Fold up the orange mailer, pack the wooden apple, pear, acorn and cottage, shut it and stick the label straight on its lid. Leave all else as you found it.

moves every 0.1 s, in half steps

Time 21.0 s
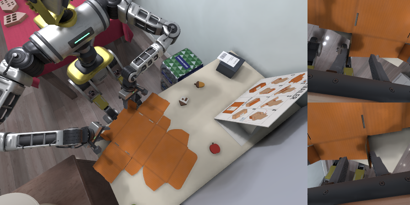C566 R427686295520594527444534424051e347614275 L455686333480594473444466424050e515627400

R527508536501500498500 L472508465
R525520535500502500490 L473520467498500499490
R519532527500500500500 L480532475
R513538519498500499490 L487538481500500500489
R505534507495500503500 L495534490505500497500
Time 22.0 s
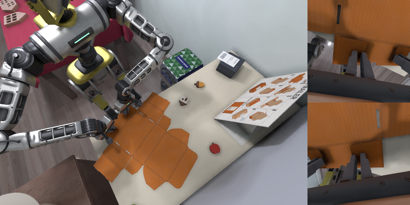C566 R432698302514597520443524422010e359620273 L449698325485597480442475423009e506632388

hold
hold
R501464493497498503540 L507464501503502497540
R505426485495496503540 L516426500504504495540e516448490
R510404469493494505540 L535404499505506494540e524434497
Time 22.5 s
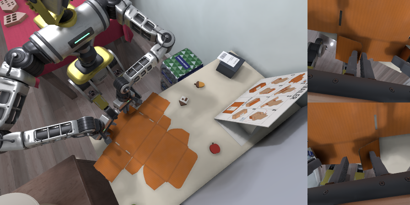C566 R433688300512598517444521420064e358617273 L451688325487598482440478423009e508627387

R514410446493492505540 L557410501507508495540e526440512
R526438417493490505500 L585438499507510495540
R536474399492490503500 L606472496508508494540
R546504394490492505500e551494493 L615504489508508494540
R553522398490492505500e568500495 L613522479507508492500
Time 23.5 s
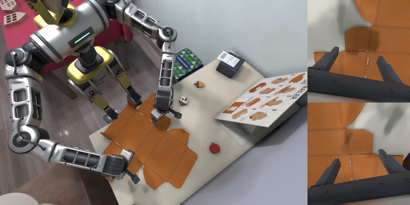C566 R460691256502600506455506411090e390617274 L502691313496600496428494431089e509621387

R517516486 L516514487
hold
hold
hold
hold
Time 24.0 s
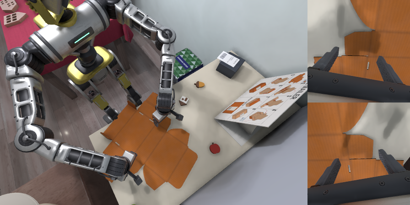C566 R460692255503600505455505411090e393618275 L502692312497600496427495431089e508622385

R500522503498500499500 L499524502
R500542503 L499544502
R500544503 L500544500e491516495
R502528501e507508504 L500530500e494506495
R500514500 L502514501e497506497
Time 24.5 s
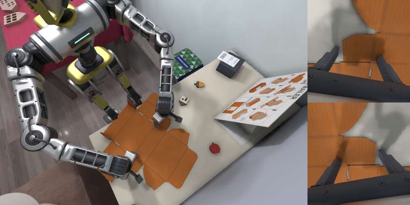C566 R460700256503600504455505411090e394622276 L502700312497600496427495431089e506625384

Le500502500
L500504500500500500500
hold
hold
R503502505 L495502496
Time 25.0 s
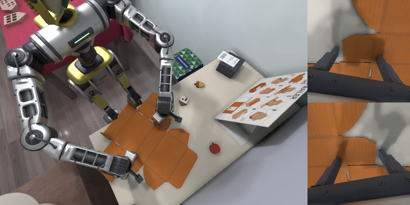C566 R460700256503600503455504411090e394622276 L502700312498600496427495431089e506625384

R508502509 L492502491
R510502513 L490502487
R511502515501498496500 L489500485496500499500
R509500511492500485500 L494500489488500490500
R509498508487500473500 L492498491479500479500
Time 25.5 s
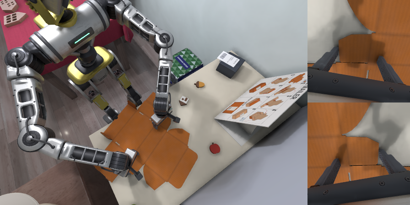C566 R461700257509600498455502411091e392622276 L502700311504600492428497431090e506625383

R508498509485500466500 L492496491473498474500
R508498509483502464500 L492496491470498474500
R508498509483502464500 L494498492470500474500
R508498509483502464500 L494496492473498474500
R508498509482502466500 L492496491473498474500
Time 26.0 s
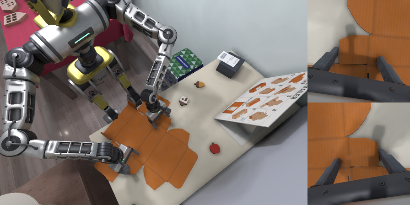C566 R462699257538590480453500412091e376622273 L502699310530590469429500429090e510624390

R511496509483504467500 L492496491474496475500
R515494507498516475500e479510503 L495494488477484490500e497510503
R519492506516528482500e499506502 L500490484479472509500e496508502
R520488501523532486500e506506502 L503488484480466517500e499510504
R517488499523534486500e503508503 L506488487480466520500
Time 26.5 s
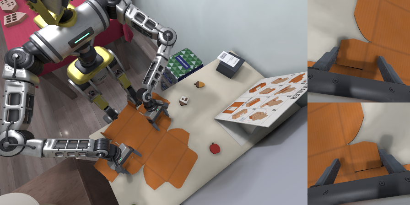C566 R464697256548584473436513425091e371624273 L503697308540583462447487416091e510627391

R515490497523534486500e503508503 L506488490480466520500
R513490498523530488500e507504501 L508488491483468520500
R510486506523510504500 L498484493497490521500
R508480515520486520494 L487480491512514526494
R509480521519478524500 L484480488518522526500
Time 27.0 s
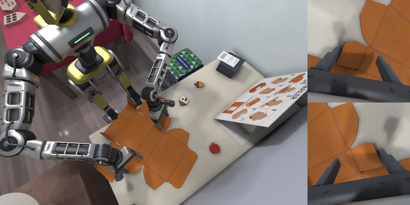C566 R465693255541590483427521434086e374623273 L504693308527590466459479411085e511627393

R509486521520480523489 L482484487516520524494
R510492522520480523500 L482488487513520525500
R512492526521480518489 L481490486512520526489
R513488527526480512500 L479488482506520529500
R515492531533478507489 L476488479498520533489
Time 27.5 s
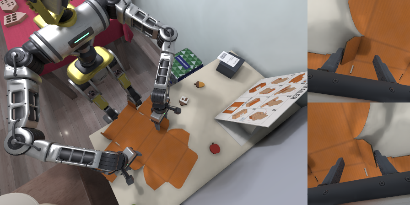C566 R466690259526597504435520427071e384620273 L501690305504597474449480417070e510624389

R510486522534478506500 L482484484494520534500
R511482520531480503490 L486480485494520532490
R518486526520488501500 L483486477497514519500
R524494534507496501489 L475496468498506506490
R525508535 L470508464
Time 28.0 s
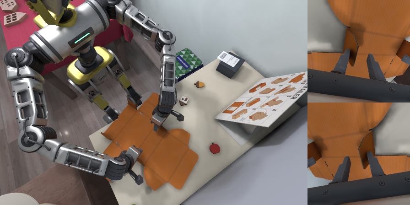C566 R470687266520594528444534425040e393622276 L495687300480594472443466425040e508626386

R524522534498500499490 L473520467500498500490
R521534528 L481532473
R514536517499500502490 L487538481500500500490
R505534507496500505500 L495536493504500495500
R500526497492500506490e515498505 L500528500509500492490
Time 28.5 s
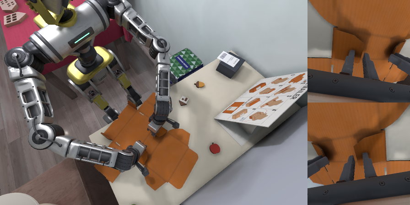C566 R475695272519595526444532424010e397625278 L491695294481595474443468424011e501629379

R497522495488500508500 L505522504511500491500
R497520495488500508500 L505520504509500492500
L505514504507500495500
hold
L502504501
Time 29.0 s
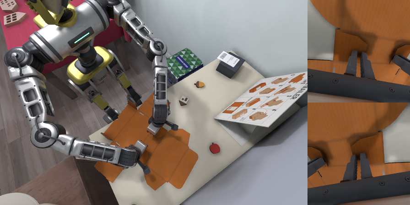C566 R475698272515597519443524422010e400625279 L491698294486597480442475422010e497629376

hold
R497498497499500502540 L502498501501500498540e504490498
R495470496496498502540 L503468505503502497540
R491436492495496503540 L505434512505504497540
R475410486495494503540 L505410531505506497540
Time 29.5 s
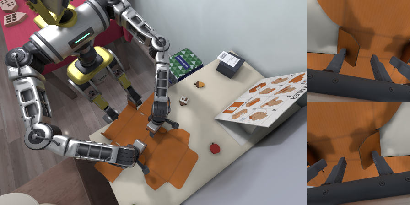C566 R474691271513598517444522420061e398621277 L492691295487598482440478423058e500625376

R450412478493492505500 L505412552505508494532
R424436469493490505500e430458474 L509438582507508492500
R406464462493490505500e416468478 L509466603508510494500
R396492458492492506500 L508494613508510494500e552482587
R395512460490492505500 L507512612508508494500e542490586
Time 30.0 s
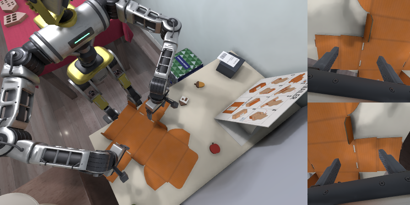C566 R450678261507599510450512414090e379612271 L494677320493599489433487427090e515617394

R398530465492492503500 L504530609510508495500
R401546470493492505500 L501548606510508495500
R409564474493492505500 L499564597507508495500
R423570479493494505500 L496570581505506497500
R454546489 L495548549504504498500
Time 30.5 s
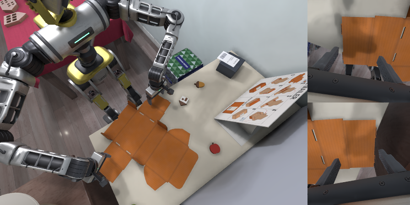C566 R426692254503600504455505411090e360614272 L494692345497600495428495431090e520621413

R484516497
hold
hold
R503520500 L502520501
R503540500500498500500 L502540501
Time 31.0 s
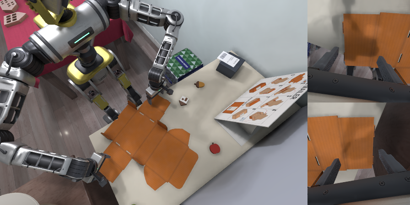C566 R426694254503600504455505411090e359616273 L494694346497600495427495431090e520622414

R502540501 L500540503
R502526501 L500526500
R503512505 L497512495
R506504511 L492504491
R510500513 L489500485
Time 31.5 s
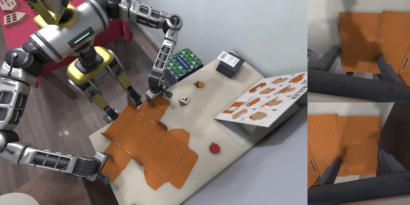C566 R427700256503600504456505410090e361618273 L493700345497600496427495431090e518625413

R509500511500502497500 L490500487498500499500
R506498508492502485500 L494500492489498488500
R506496508485500471500 L494496492476498476500e504496511
R506496508480500465500e440488512 L494496492469500471500
R508496507479502463500 L494496492469500471500
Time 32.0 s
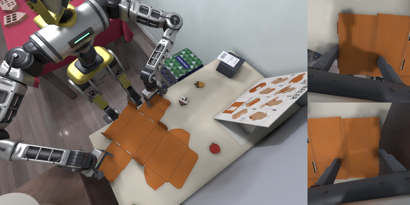C566 R427700256522597490455501411091e352617274 L493700344516597481428498431091e519625414

R509496508482502463500 L494496492471498472500
R509496508482502463500 L494496492472498471500
R509496508482502463500 L497496492471498470500
R509496508483504464500 L497496492471494475500
R512494508498514472500 L498492487475482492500
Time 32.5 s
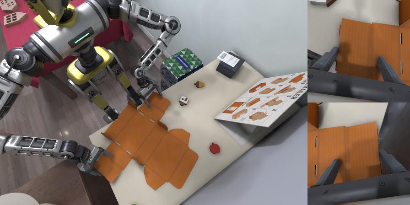C566 R428699256548584473452500413091e340617279 L493699344539584462430500428091e517631416

R516490506514526481500 L500490484478472507500
R519488503523532486500 L506488484478466516500e498508506
R518490500526534485500 L509488487479466519500
R514492496526534485500 L509488489480466520500
R512490495525530490500 L509486492482468521500
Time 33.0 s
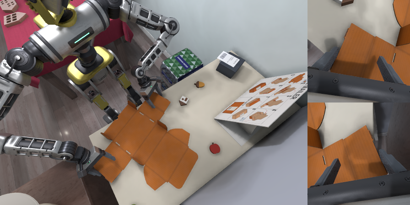C566 R430696253550582472428522434092e339618279 L496696342542582461459479412091e516634419

R510478501520512504500 L502476494496488520500
R508462507517490517494 L495462493513510522494
R514448517518478526500 L487446484519522524500
R521440528521476528486 L481436473521524528489e517446475
R528438538523474528500 L475438465521526531500
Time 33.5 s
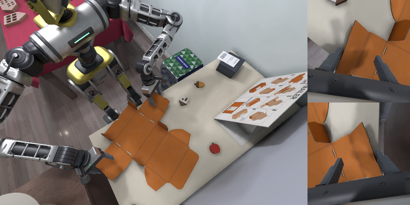C566 R433684256535593490431519430076e345614276 L494684338520593470454482413075e519626418

R532444546526472528484 L467440456519528533484
R535446554527472523500e565484480 L457444449514528533500
R537446564527474518490 L449446446507524532490
R545448568529482509500 L447448439498518530500
R552454568529490504490 L451454431493510526490
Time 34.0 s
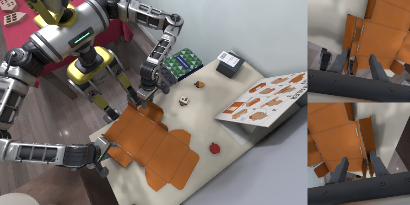C566 R444669272518596520443527422041e361611272 L482669324487596476442473423040e518620405

R552472566521496497500 L454472431491504519500
R547490562512500495495 L456490438492500512495
R536504550 L465504452
R527510536501500498495 L473510464497500500495e483500464
R521514528 L478514470
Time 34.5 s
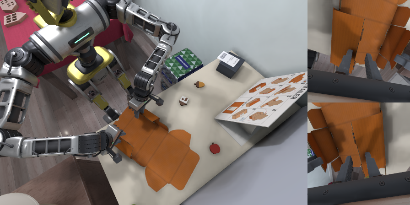C566 R453668285520594527444534424031e370613271 L473668311480594473444466425030e513621392

R518514526 L482514474
R513508516 L489510485
L497504495
R500500500
hold
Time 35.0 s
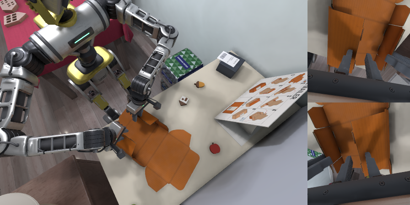C566 R456670288520594527444534424031e373614271 L470669308480594472444466425030e511621389

R498498499 L502498501
R492480493e491484498 L505480510
R485458487 L508458518
R476444485 L506444526
R471444488500496500500 L503444534500504500500
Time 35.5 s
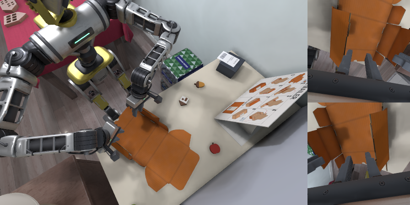C566 R453662286521594527444534424031e369610271 L472662311480594472444466425030e513618392

R469466505500478500500 L493464536502524494500
R475492526497456500540 L483488535502546489540
R476512540497442500540 L476502540503562484540
R476520546496434499540 L476510546504570483536e501488498
R475530547494430500539 L477520549503574481500e500490497
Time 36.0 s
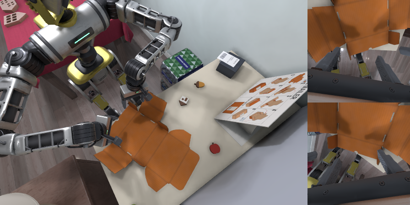C566 R445661294507595531485531406099e369610271 L467659323481597484411476461084e515614393

R478540544494428500500 L479530548503576481500
R483548541494426500500 L482542545503578481500
R487554536496426499500e537516503 L483548538504578483500
R488558529496428499500e539514504 L484552528503576481500
R490560521494430498500 L483554523503572481500
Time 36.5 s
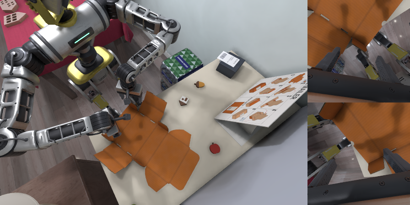C566 R441675304488596524549527417110e377614271 L462671333492600497405493530084e513616391

R491562513496434499500 L483558517503566484500
R493564508496442499500 L484556513503556487500
R496562505496458499500 L491534508502532491500
R497558503497474500500 L497510503
R497552503498488499500 L500500500498502499500
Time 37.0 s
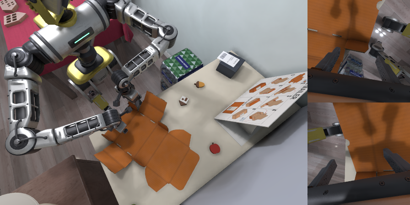C566 R439691306480597515578525442110e384621273 L459680336500600500420500559084e510619387

R497550503
R493548505500500500500
R489548506
R488538508
hold
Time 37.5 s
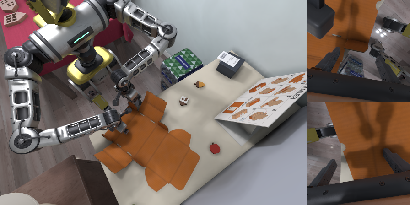C566 R439697306485598511579519442109e383625274 L459680336501600499420501560084e510619387

hold
hold
hold
hold
L503500497
R489530506 L504500495
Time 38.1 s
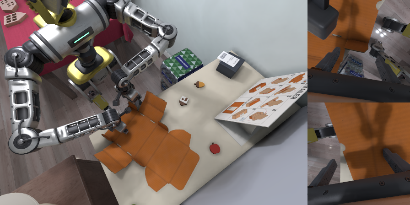C566 R439698306486599510579517442109e382625274 L459680336501600500420501560084e510619387

hold
hold
hold
L501542493502498501500
L501578490e488532495
L504576493
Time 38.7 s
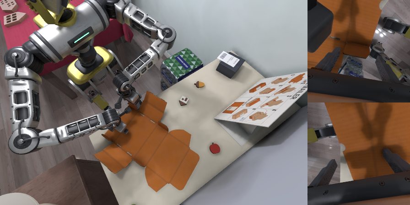C566 R439698306486599510579517442109e382625274 L459688335500600500419500559084e509623386

L508550491
L512526489
L516506487
L516490487
L516478487
